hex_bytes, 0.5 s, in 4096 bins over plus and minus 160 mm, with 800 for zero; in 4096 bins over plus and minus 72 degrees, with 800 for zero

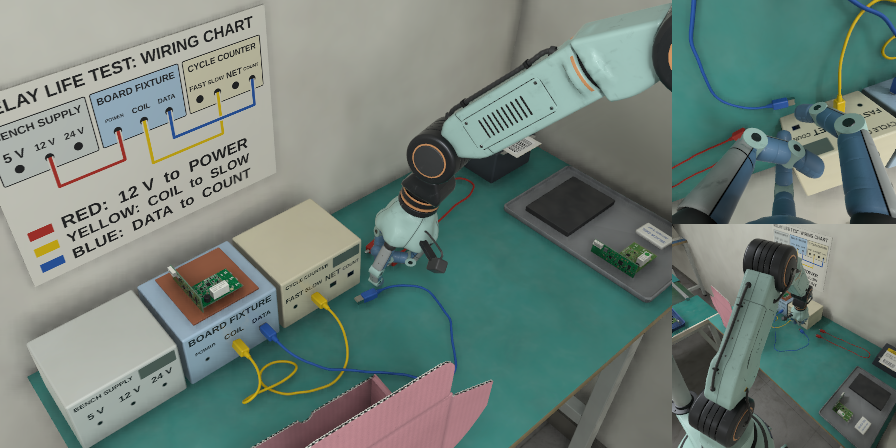R 81 787 765, -24 97 4, -96 -25 12, 31, tips 0 28 103, 18 11 146, -18 10 147. Base. Camera 1681, 0 67 74, 100 0 0

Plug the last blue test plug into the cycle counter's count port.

6DB7C48A37EC81E7B2C75800800800800800800800800800800800800
